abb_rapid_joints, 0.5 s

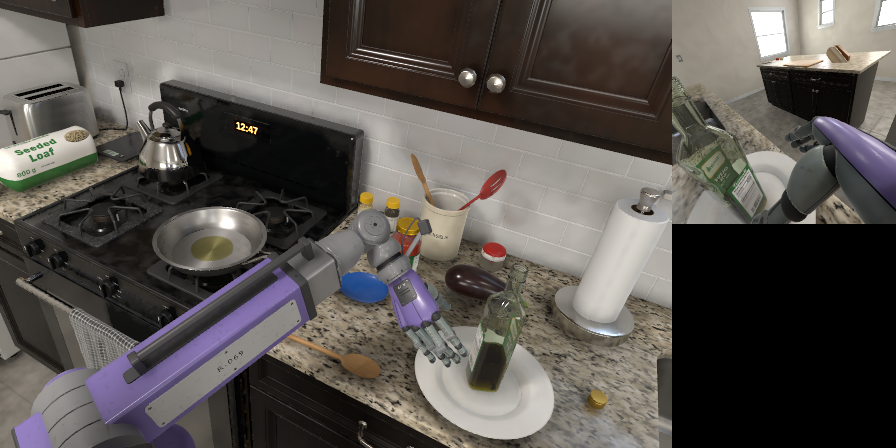R joints 66 106 45 125 93 -45, 113 -587 1077, -15 -71 -69, -97 24 -3, 93, tips 15 -10 122, 21 103 119, 4 105 123, -13 106 120, -28 102 98. Torso joints 568. Camera -406 -184 1683, 80 -26 -55, -27 -96 6
MoveAbsJ [66.2,105.6,44.9,125.3,93.4,-45.0], vmax, fine, tool0;
g_MoveTo 93.1;
Set_thumb [15.2,-10.3,121.8];
Set_index [21.3,103.3,119.1];
Set_middle [4.1,104.9,122.9];
Set_ring [-12.8,105.7,119.6];
Set_little [-28.0,101.8,98.2];
Set_torso [567.7];

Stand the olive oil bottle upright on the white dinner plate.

MoveAbsJ [64.8,107.6,35.6,124.6,96.0,-46.2], vmax, fine, tool0;
Set_thumb [15.3,-10.5,121.7];
Set_index [21.3,103.6,119.3];
Set_middle [4.1,105.1,122.9];
Set_ring [-12.7,105.1,119.0];
Set_little [-28.0,101.9,97.9];
